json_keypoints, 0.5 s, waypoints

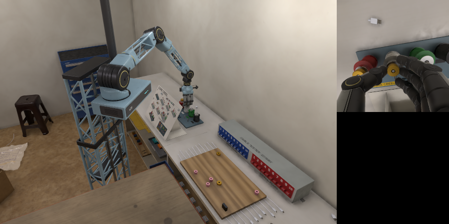R 265 738 108, -1 0 -100, 55 -84 0, 24, tips 0 -24 176, 30 15 177, 0 24 178, -30 16 177. Base. Camera 758 -1016 1156, -30 79 -53, 94 34 -2
{"arm": {"points": [266.4, 738.3, 227.7, 252.9, 756.7, 107.8, 277.3, 719.6, 107.6], "thumb": [0.0, -24.1, 176.0], "index": [30.3, 15.5, 176.7], "middle": [0.0, 23.5, 178.2], "ring": [-30.3, 16.5, 176.9]}, "base": [0.0, 0.0, 0.000]}

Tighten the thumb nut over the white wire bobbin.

{"arm": {"points": [268.2, 739.3, 227.1, 267.8, 753.9, 107.1, 268.0, 724.0, 107.2], "thumb": [0.0, -20.7, 174.9], "index": [30.3, 15.4, 176.8], "middle": [0.0, 20.9, 177.3], "ring": [-30.3, 16.4, 176.9]}}
